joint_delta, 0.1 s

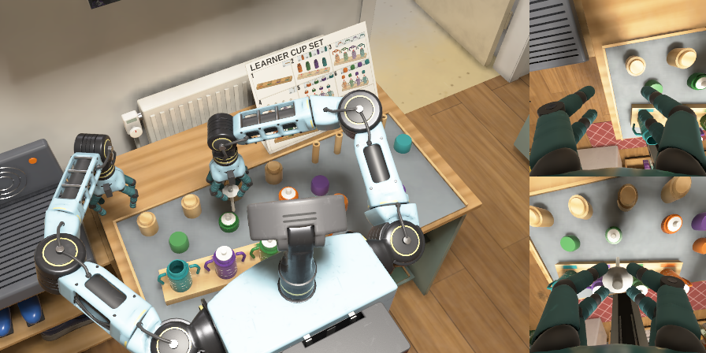R joints 117 18 -112 93 -65 77 -13, 461 -33 242, 0 -1 -100, -17 -98 1, 23, tips 19 -20 130, 19 19 130, -19 20 130, -19 -20 131. L joints 103 35 -108 69 -76 84 -69, 581 238 211, 0 0 -100, -18 -98 0, 60, tips 19 38 131, 19 -38 131, -19 -38 131, -19 38 131. Torso joints 623. Base. Camera -318 223 1403, 54 -24 -81, -45 -89 -3

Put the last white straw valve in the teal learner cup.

R494396527459520493565485t500503499i500493498m500494498r500507498 L500500500500500500500499t500500500i500500500m500499500r500501500 B500500500
